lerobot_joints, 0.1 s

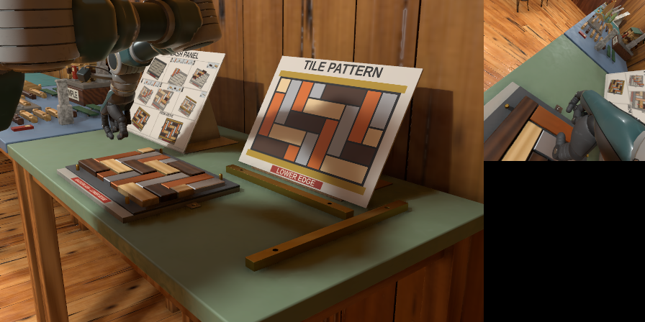R joints 91 4 -107 72 95 -47 3, 557 176 916, -7 -16 -99, 42 89 -17, 27, tips 16 18 107, 16 75 108, 6 44 69, -10 41 61, -21 39 55. Torso joints 716. Base. Camera -379 -698 1232, 84 46 -29, 47 -88 -2
{"j1.pos": 90.8, "j2.pos": 3.9, "j3.pos": -107.5, "j4.pos": 72.2, "j5.pos": 94.6, "j6.pos": -46.6, "j7.pos": 3.2, "grip.pos": 28, "thumb_x.pos": 16.1, "thumb_y.pos": 18.1, "thumb_z.pos": 107.0, "index_x.pos": 16.3, "index_y.pos": 75.1, "index_z.pos": 107.8, "middle_x.pos": 6.2, "middle_y.pos": 44.4, "middle_z.pos": 68.8, "ring_x.pos": -9.7, "ring_y.pos": 41.2, "ring_z.pos": 60.5, "little_x.pos": -21.5, "little_y.pos": 39.4, "little_z.pos": 55.1, "t1.pos": 716.1, "forward.pos": 0.0, "left.pos": 0.0, "turn_left.pos": 0.0}

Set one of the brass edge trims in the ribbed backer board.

{"j1.pos": 92.0, "j2.pos": 4.1, "j3.pos": -107.1, "j4.pos": 72.7, "j5.pos": 95.6, "j6.pos": -47.3, "j7.pos": 3.2, "grip.pos": 27, "thumb_x.pos": 16.2, "thumb_y.pos": 18.5, "thumb_z.pos": 107.0, "index_x.pos": 16.3, "index_y.pos": 75.2, "index_z.pos": 107.7, "middle_x.pos": 6.2, "middle_y.pos": 43.4, "middle_z.pos": 73.7, "ring_x.pos": -9.7, "ring_y.pos": 40.2, "ring_z.pos": 65.5, "little_x.pos": -21.0, "little_y.pos": 39.3, "little_z.pos": 56.3, "t1.pos": 717.3, "forward.pos": 0.0, "left.pos": 0.0, "turn_left.pos": 0.0}
